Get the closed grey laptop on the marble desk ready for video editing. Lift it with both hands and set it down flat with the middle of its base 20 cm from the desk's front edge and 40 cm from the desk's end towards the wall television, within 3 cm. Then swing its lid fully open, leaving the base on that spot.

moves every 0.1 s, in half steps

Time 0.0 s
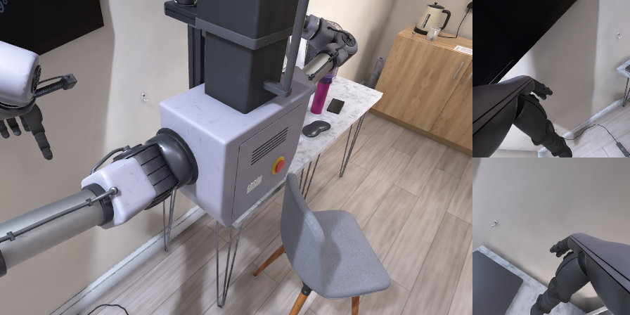C540 R500604537500600500424500566096t515488623i526605624m505606625r484606622l460602603e591591503 L403604377500600500575500434096t515512623i526395624m505394625r484394622l460398603e412586286

hold
B497498500
B489493500
B478486500
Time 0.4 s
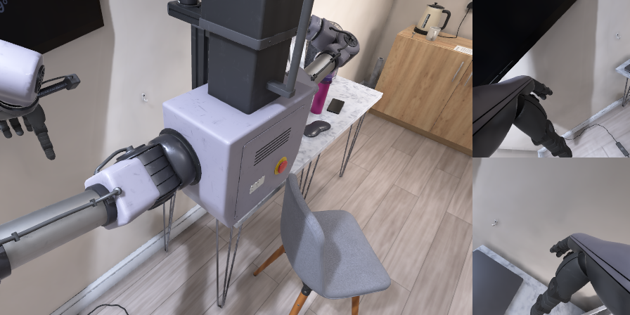C540 R501604537500600500424500566096t515488623i526605624m505606625r484606622l460602603e593591503 L404604377500600500575500434096t515512623i526395624m505394625r484394622l460398603e414586286

B467479500
B458473500
B452468500
B447466500
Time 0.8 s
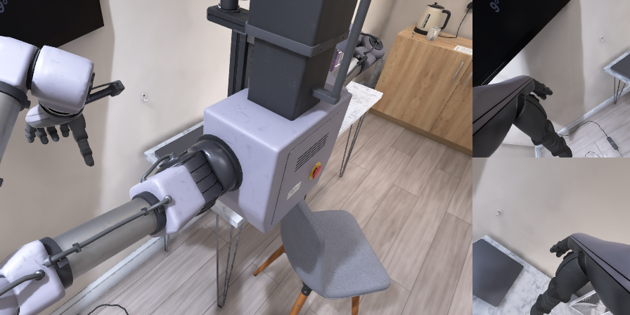C540 R525604534500600500424500566096t515488623i526605624m505606625r484606622l460602603e613591500 L427604373500600500575500434096t515512623i526395624m505394625r484394622l460398603e433586283

B445464500
B447466500
B451468499
B456472499
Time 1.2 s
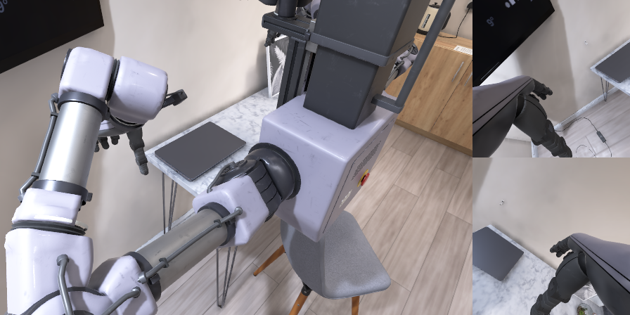C540 R551604530500600500425500566096t515488623i526605624m505606625r484606622l460602603e640591496 L454604370500600500575500434096t515512623i526395624m505394625r484394622l460398603e460586279

B463476500
B473482500
B483489500
hold
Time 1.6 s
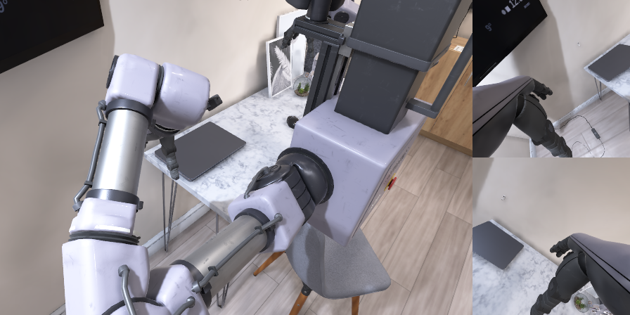C540 R564604528500600500425500566096t515488623i526605624m505606625r484606622l460602603e655591494 L466604368500600500575500434096t515512623i526395624m505394625r484394622l460398603e475586277

hold
hold
hold
hold
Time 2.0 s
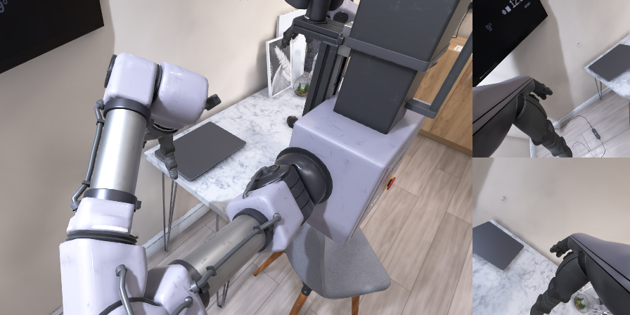C540 R563604528500600500425500566096t515488623i526605624m505606625r484606622l460602603e654591494 L465604368500600500575500434096t515512623i526395624m505394625r484394622l460398603e475586277

hold
R496512506494504503500 L489510511505498492500
R489524511487508507500e480548522 L478520524509498485500
R483532517483510509500e472562526 L465526539514498479500e447564538
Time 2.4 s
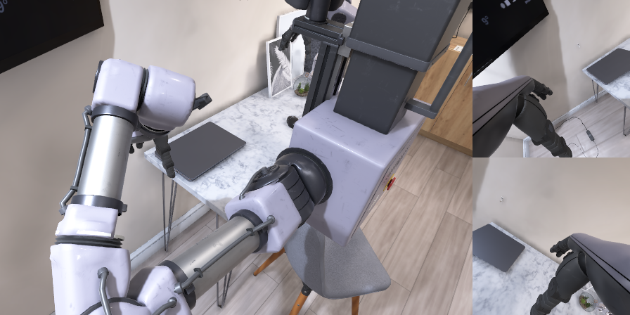C540 R561607530497600494427502568096t515488623i526605624m505606625r484606622l460602603e653596496 L463607372507600505576498435096t515512623i526395624m505394625r484394622l460398603e470592280

R483538517479512508500e474556522 L458526545516496477500e437588555
R478546522475516510500e462574525 L451528556518492475500e418630593
R472554528471518512500e445594527 L440528571522490472500e424640614
R465558529469520511500e436602525 L433526581525488470500
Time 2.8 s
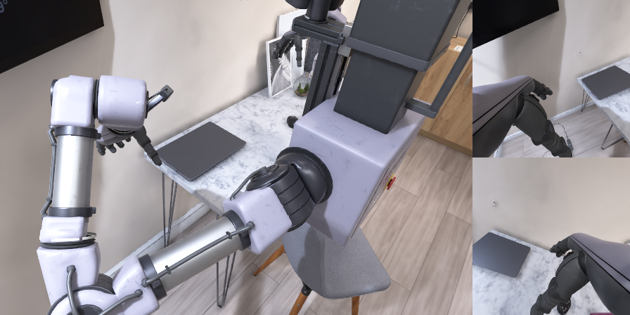C540 R557616533489597478434509574096t515488623i526605624m505606625r484606622l460602603e644612502 L454612383524595518578492438096t515512623i526395624m505394625r484394622l460398603e455616297

R466560525469522511500e434590517 L431526582523486470500
R464560527467524509500e433584510 L432526587519486469500
R463560529467524507500e429580506 L436526593516486471500
R462558527467522505500 L440526595513484471500
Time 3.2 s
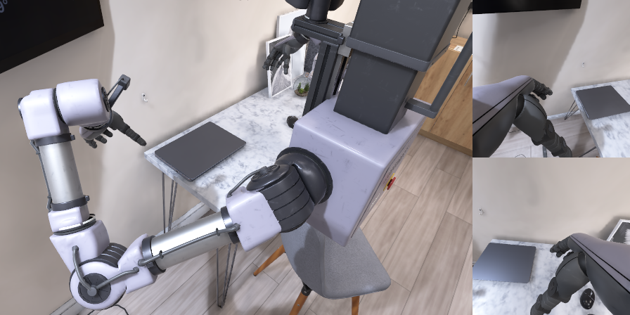C540 R548630539475586456447526581096t515488623i526605624m505606625r484606622l460602603e630631504 L439617405545582536581480444096t515512623i526395624m505394625r484394622l460398603e449635322

R462560525470522503500 L446530594510482473500
R460562525470524503500 L452538598506480472500
R460562523470524501500 L460542597502480472500
R458560521470524499500 L470548598498480472500
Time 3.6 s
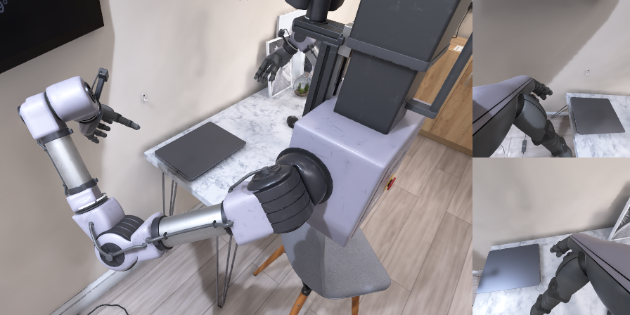C540 R539642544465573442461545580096t515488623i526605624m505606625r484606622l460602603e615643503 L430626425556569545581464454096t515512623i526395624m505394625r484394622l460398603e450644346

R456562520468524499500 L477554600494478471500
R456562518470524497500 L488560595490476473500
R458564517470524495500 L498568592486474473500
R457564514470524493500 L506572589484472471500
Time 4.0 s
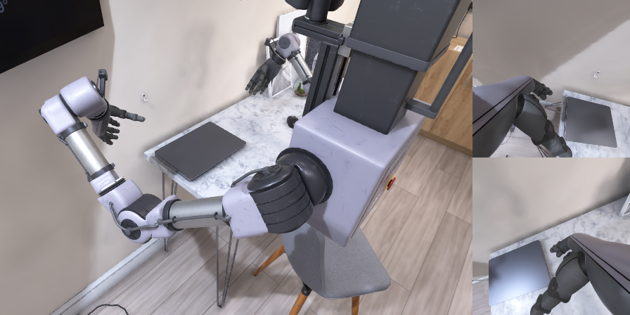C540 R530653547457561434473561574096t515488623i526605624m505606625r484606622l460602603e600650501 L428637443562561549578446469096t515512623i526395624m505394625r484394622l460398603e456649365

R457562514471524491500 L513574583484472471500
R457562512473524490500 L519578578482470472500
R457562510473526488500 L526584572480468472500
R457562506473526486500 L532586567480468472500
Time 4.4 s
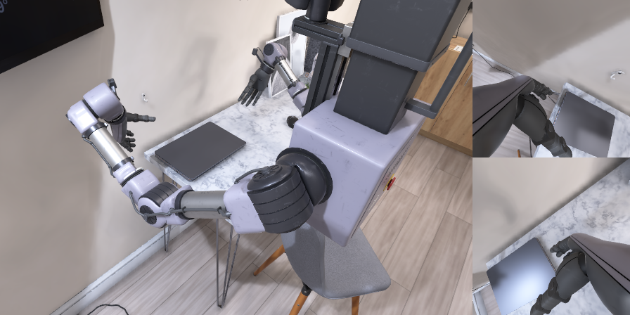C540 R521666549448550430491578562096t515488623i526605624m505606625r484606622l460602603e586651499 L432653460564554555568427493096t515512623i526395624m505394625r484394622l460398603e464652379

R457562504473526484500 L535588561480468472500
R460560503473526482500 L537588555482468470500
R460558501473528482500 L542592552483466468500
R464552497477526482500 L540586546486466471500
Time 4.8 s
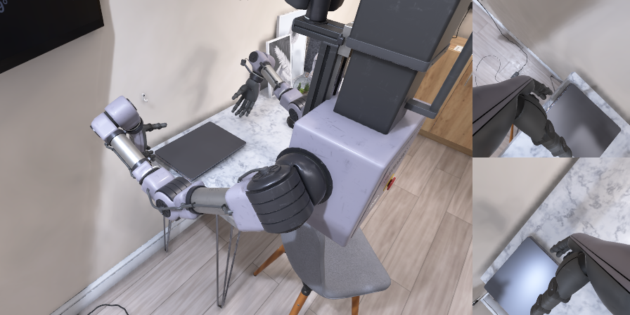C540 R511680550440541432514590542096t515488623i526605624m505606625r484606622l460602603e573648497 L441674474561547564546413520096t515512623i526395624m505394625r484394622l460398603e472655387

R468546493481522482500 L535576539488468473500
R475536492483518485500 L528564530492474475500
R480526494487514487500 L520550524494480479500
R490514497493508491500 L511530513497486488500
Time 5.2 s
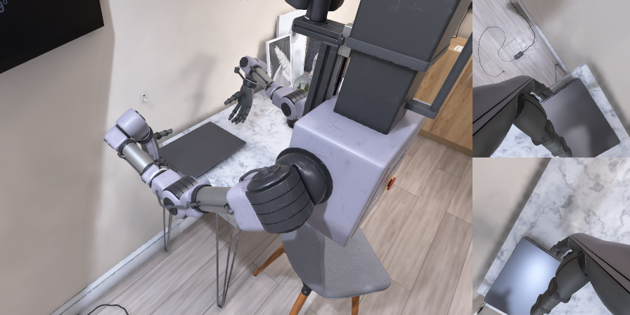C540 R506687549436540434527592529096t515488623i526605624m505606625r484606622l460602603e565642497 L447687481556541572526409532096t515512623i526395624m505394625r484394622l460398603e476656390

R496506498 L503510506
hold
R500500500 L500500500500500500500
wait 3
L498500500
hold
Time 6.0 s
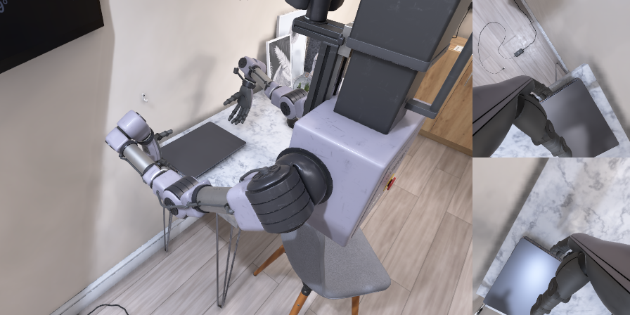C540 R505687549436540435528592529096t515488623i526605624m505606625r484606622l460602603e564642497 L447687481556541573525409532096t515512623i526395624m505394625r484394622l460398603e477657390

hold
R500502500 L500502500
R494514499 L498514504
R488528497 L497528506
R489540493 L503540508
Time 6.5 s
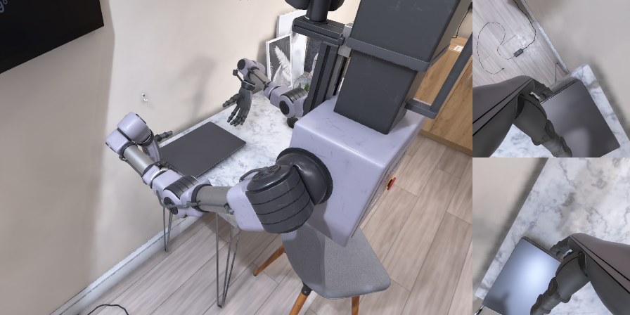C540 R504690548436540434528592529096t515488623i526605624m505606625r484606622l460602603e563640497 L446690482556541573525409532096t515512623i526395624m505394625r484394622l460398603e476656391

R491546491 L507548511
R491544489 L511544511
R487534489 L511532513
R487520489 L509518513
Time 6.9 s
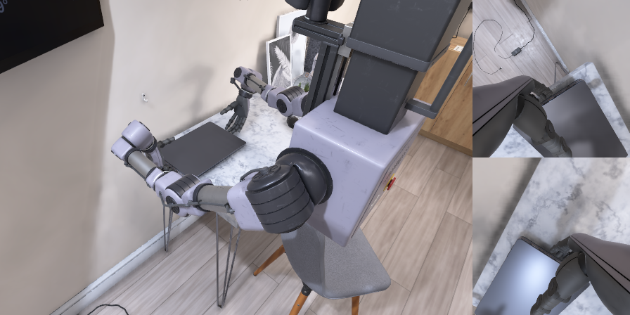C540 R502699546436540434528592529096t515488623i526605624m505606625r484606622l460602603e560639496 L448699484556540573525409532096t515512623i526395624m505394625r484394622l460398603e477656392

R489510487 L511510513
R487504485 L513504515
R483502483 L517502517
R482500478500500500500 L520500522
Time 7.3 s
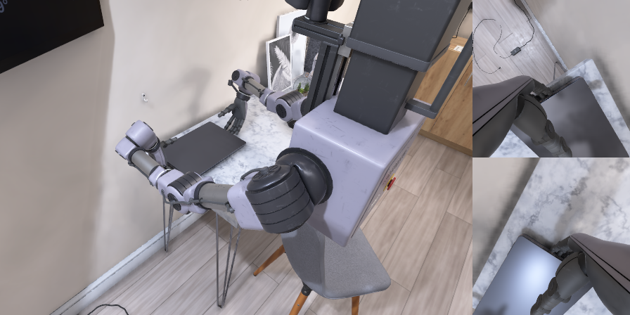C540 R500700544436541435529591530096t515488623i526607624m505609624r484607621l460602603e560643494 L450700487555541572525409533096t515512623i526393624m505391624r484393621l460398603e478655394

R478502474m500496501 L524500524m500504501
R476502472 L526500526
R476502472i500496502m500492503r500496501 L528498528i500504502m500507503r500504501
R476502472i499494502m500490503r501494502 Lm500509503
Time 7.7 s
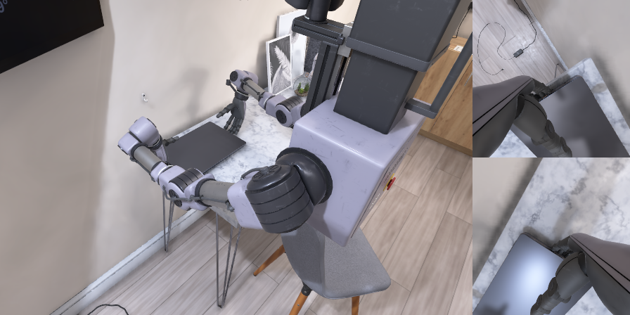C540 R499699542437545437531589533096t515488623i526611622m505614623r483612620l460602603e560647491 L451700488554545571527411536096t515512623i526390623m505387623r483389620l460398603e479654396

R478502474i499492503m500487504r501492503 L526496524i499507503m500511504r501507503
R480500476i499491503m500485504r501491503 L526494522i499508503m500513504r501508503
R480496476i499490504m500484504r501490504 L524492522i499509503m500515504r501509503
R480492476i499489504m500482504r501488504 L524488522i499511504m500517505r501511504
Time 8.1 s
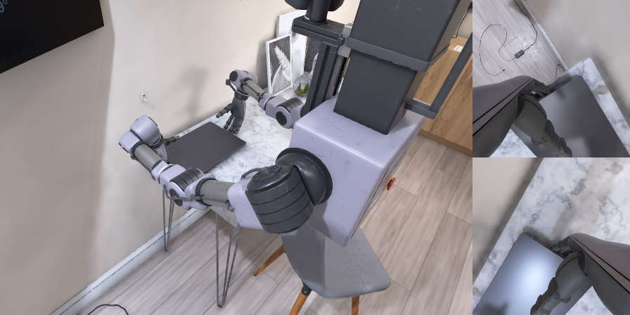C540 R499699542438546437532589533096t515488623i526611622m505615623r483612620l460602603e560648491 L451700488554547570528412537096t515512623i527389622m505386623r483388620l460398603e479654396

R478486476i499488505m500480505r501487504 L524482522i499512504m500518505r501512504
R476478480i499486505m500478505r501486504 L522474522i499513505m500520505r501514504
R475472482i498485505m500476505r501485504 L522466524i498515505m500524505r502516504
R481462484i498485505m500475504r502484504 L528456528i498516506m500526505r502517505
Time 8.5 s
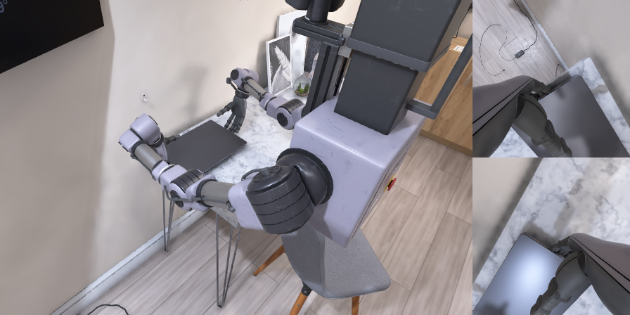C540 R500696542438546437532589533096t515488623i526609623m505614624r483611621l460602603e561649491 L451697487554546570528411537096t515512623i527389622m505384623r483388620l460398603e480654396

R493456485i498485505m500474504r502484504 L539448531i498517505m500527504r502518505
R509452487i498484505m500474503 L557444533i498517505m500528504r502518505
R517454487i498484505m500473503r502484503 L569446536i498516505m500528503r502518504
R511462487m500472503 L565454536m500527502
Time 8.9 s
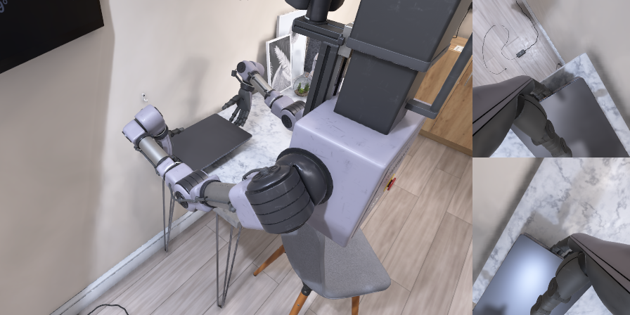C540 R506687543438547438533588534096t515488623i526608624m505612624r484608621l460602603e567651492 L457689488553547570529412537096t515512623i526395624m505389625r484392622l460398603e484657397

R497470484i498484505m500472503r502484503 L553460535m500528502
R482480480m500472502 L540472529m500528501r501515503
Ri498484504m500471502
Lm500528501
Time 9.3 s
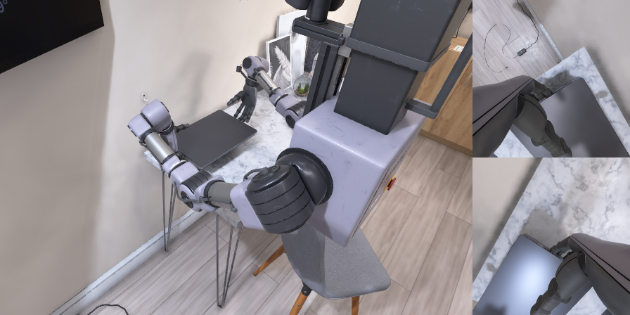C540 R510684544438548438533588534096t515488623i526605625m505609625r484605622l460602603e570652493 L461685489553548570529412538096t515512623i526395625m505390625r484394622l460398603e486657398

Rm500471502 Lm500529501
Rm500472501
Rm500472501r501488503 L528486530m500530501 B499498500
Ri499488503r501489503 B494491500
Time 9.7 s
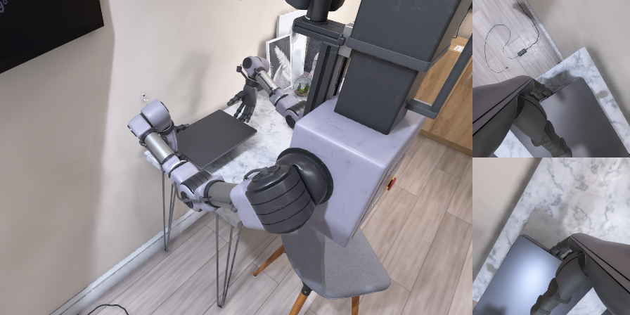C540 R510684544438547438533588534096t515488623i526603625m505607625r484604622l460602603e570652493 L461685489553548570529412538096t515512623i526395625m505391625r484394622l460398603e486657398

R470498477r501490503 Li499512503m500531500 B485481500
Ri499489502 Lm500532500 B476470500
Ri499490502r501490502 B468460500
Ri499491502m500472500r501491502 Lm500532500 B464454501
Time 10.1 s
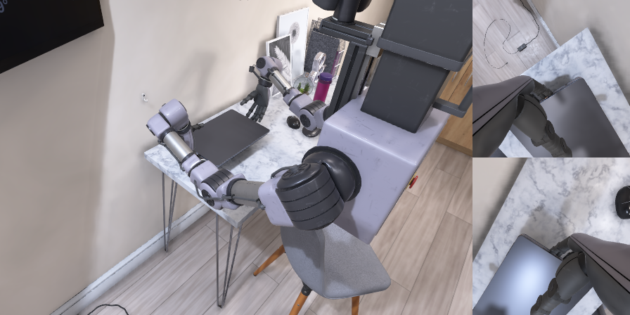C540 R527684547438547438533588534096t515488623i526603625m505607625r484604622l460602603e584652496 L478685492553548570529412538096t515512623i526396625m505391625r484395622l460398603e500657401

B461450501
Ri499493502r501492502 Li499510503m500532500 B461449501
Ri499493501m500471500 Lm500533499 B462451500
Ri499494501r501492502 Li499510502r501513503 B466457500
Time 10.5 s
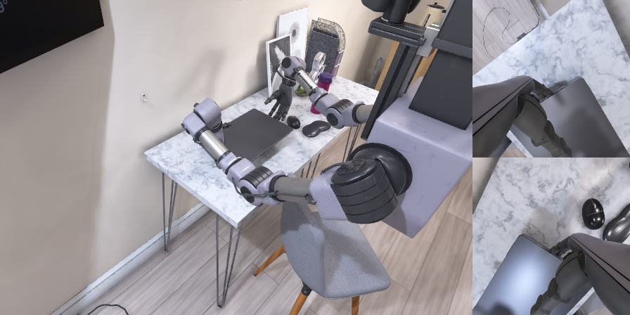C540 R554684553438548437534588534096t515488623i526604625m505608625r484605622l460602603e611652501 L505685497553547570529412538096t515512623i526396625m505392625r484395622l460398603e527657406

Ri499495501r501492502 Li499510502 B472464500
B479472501
Ri500496501m500470500r501492502 Li499508502m500534500r501512503 B487482501
Rm500469500r501492502 Li499507501
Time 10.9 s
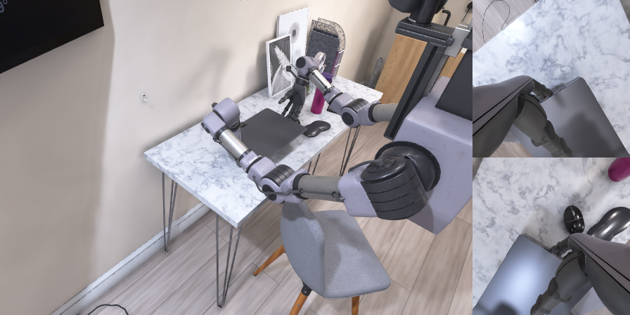C540 R567684555438548437533588534096t515488623i526605624m505609625r484606622l460602603e626652504 L518685500553547570529412538096t515512623i526397625m505392625r484395622l460398603e542658409

Ri500496501r501492502 Li499506501m500534499r501511503
Ri500497501m500468500 Li500505501
Rm500467500 Li500504501
Rm500466500 Li500503500
